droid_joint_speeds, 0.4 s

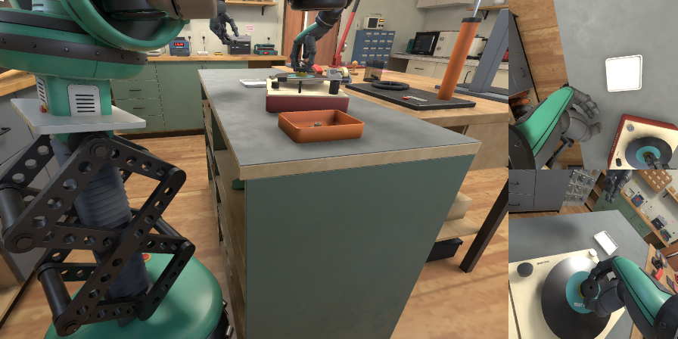R joints 103 43 -90 69 122 -72 -56, 601 -180 966, -1 -1 -100, 21 98 -1, 32, tips 14 23 124, 24 70 125, 6 69 124, -10 40 63, -21 40 56. L joints 131 37 -120 75 132 -79 119, 587 132 1050, 0 -82 -57, 0 -57 82, 14, tips 15 -32 125, 24 -61 125, 6 -61 125, -10 -40 66, -21 -39 60. Torso joints 212. Base. Camera -158 -677 1057, 65 60 -47, 69 -73 1

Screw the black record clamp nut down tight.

[0.43, 0.32, -0.50, 0.92, -1.20, 0.71, 2.60, 0.82, 0.000, 0.000, 0.000, 0.001, -0.002, 0.000, 0.000, 0.000, 0.000, 0.000, 0.000, -0.007, -0.001, 0.000, -0.004, 0.01, 0.00, 0.00, 0.00, 0.00, -0.01, 0.00, 0.85, 0.000, 0.000, 0.000, 0.000, 0.000, 0.000, 0.000, 0.000, 0.000, 0.000, 0.000, 0.000, 0.000, 0.000, 0.000, -0.003, 0.000, 0.000, 0.000]
